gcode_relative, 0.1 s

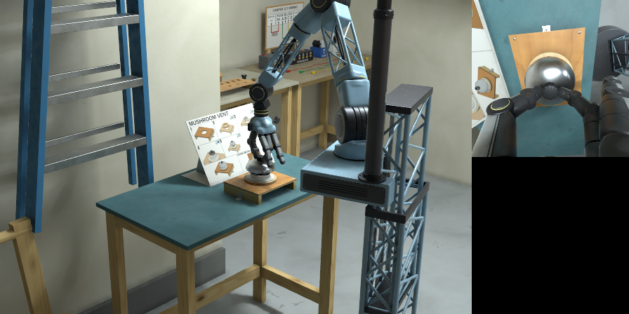R 548 -235 1019, 0 1 -100, -91 41 0, 25, tips 0 -26 175, 30 105 172, 0 23 177, -30 95 176. Camera -635 2193 1989, 44 -83 -34, -88 -47 0

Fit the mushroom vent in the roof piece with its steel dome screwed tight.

G91 G1 X-0.4 Y0.9 Z-3.0 A0.0 B0.0 C0.0 S10.6
